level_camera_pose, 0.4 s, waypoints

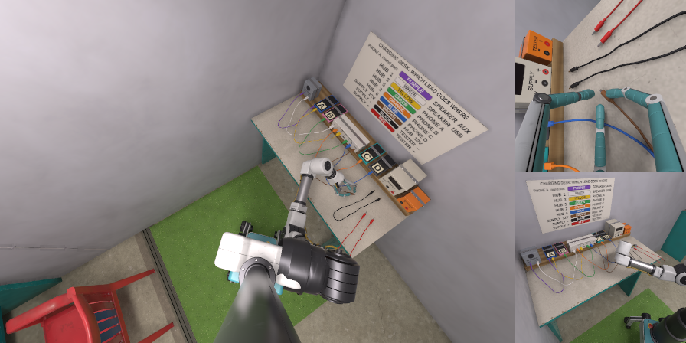R 515 1106 311, 72 65 -25, -61 76 21, 22, tips 0 -18 200, 15 9 200, -15 8 200. Base. Camera 1142, 0 93 36, 100 0 0
R629777328572565475439576521022t500500500i500500500m500500500 B500500500

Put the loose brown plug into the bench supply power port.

R630782327572565476439576521012t500506500i495497500m505498500
